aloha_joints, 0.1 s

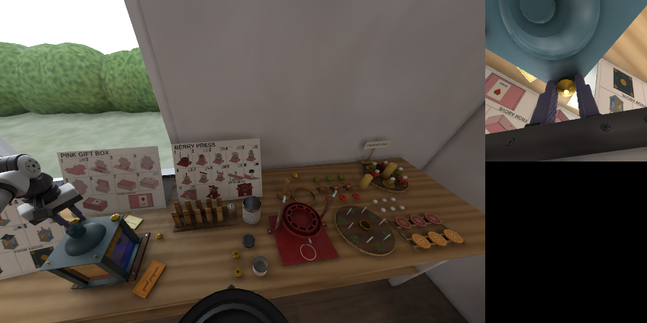R joints -90 95 87 73 86 95 148, 606 496 195, 0 0 -100, -75 66 0, 25. Torso joints 673. Base. Head -7 39. Camera 255 -11 676, 77 -9 -63, -12 -99 0
[-1.573, 1.663, 1.520, 1.273, 1.499, 1.651, 2.583, 0.22, 0.673, 0.000, 0.000, 0.000, -0.122, 0.679]

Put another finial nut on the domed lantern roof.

[-1.574, 1.658, 1.518, 1.276, 1.506, 1.650, 2.887, 0.31, 0.672, 0.000, 0.000, 0.000, -0.124, 0.679]
